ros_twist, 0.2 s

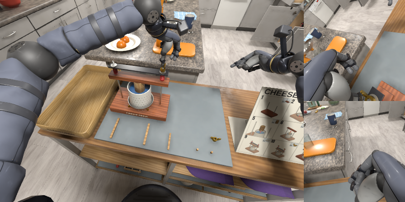R 598 -321 269, 36 59 -72, 85 -52 0, 0, tips 21 44 80, 17 47 124, 6 43 75, -10 40 66, -22 39 60. L 596 -49 292, -1 0 -100, -76 65 1, 47, tips 10 -14 124, 24 -75 125, 6 -76 125, -10 -40 66, -21 -39 59. Base. Head 2 51. Camera 127 3 598, 63 2 -77, 4 -100 0

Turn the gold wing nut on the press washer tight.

right_twist: {linear: {x: 0.000, y: 0.000, z: 0.000}, angular: {x: 0.00, y: 0.00, z: 0.00}}
right_gripper: {position: 0.000}
right_thumb: {thumb_x: 0.000, thumb_y: 0.000, thumb_z: 0.000}
right_index: {index_x: 0.000, index_y: 0.000, index_z: 0.000}
right_middle: {middle_x: 0.000, middle_y: 0.000, middle_z: 0.000}
right_ring: {ring_x: 0.000, ring_y: 0.000, ring_z: 0.000}
right_little: {little_x: 0.000, little_y: 0.000, little_z: 0.000}
left_twist: {linear: {x: -0.052, y: -0.046, z: -0.002}, angular: {x: 0.01, y: -0.03, z: 0.14}}
left_gripper: {position: 0.039}
left_thumb: {thumb_x: 0.009, thumb_y: -0.012, thumb_z: -0.001}
left_index: {index_x: 0.000, index_y: 0.000, index_z: 0.000}
left_middle: {middle_x: 0.000, middle_y: 0.000, middle_z: 0.000}
left_ring: {ring_x: 0.000, ring_y: 0.000, ring_z: 0.000}
left_little: {little_x: 0.000, little_y: 0.000, little_z: 0.000}
cmd_vel: {linear: {x: 0.000, y: 0.000}, angular: {z: 0.00}}
head: {pan: 0.00, tilt: 0.00}
